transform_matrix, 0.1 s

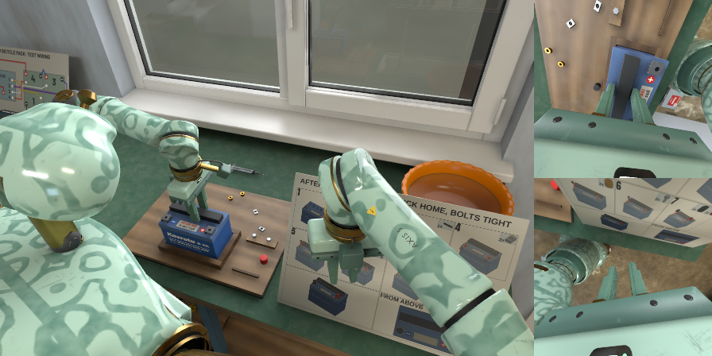R 402 -263 228, 0 -1 -100, 63 -77 1, 21. L 433 136 128, 0 0 -100, -97 -25 0, 30. Base. Camera 57 -415 772, 57 49 -66, 60 -80 -8
right matrix: 0.773 0.634 0.002 0.402 0.634 -0.773 -0.006 -0.263 -0.002 0.006 -1.000 0.228; gripper: 0.021
left matrix: 0.249 -0.969 0.001 0.433 -0.969 -0.249 -0.003 0.136 0.003 0.000 -1.000 0.128; gripper: 0.030
base: 0.000 0.000 0.000

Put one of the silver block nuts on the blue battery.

left matrix: 0.249 -0.968 0.002 0.433 -0.968 -0.249 -0.003 0.137 0.003 -0.001 -1.000 0.135; gripper: 0.037
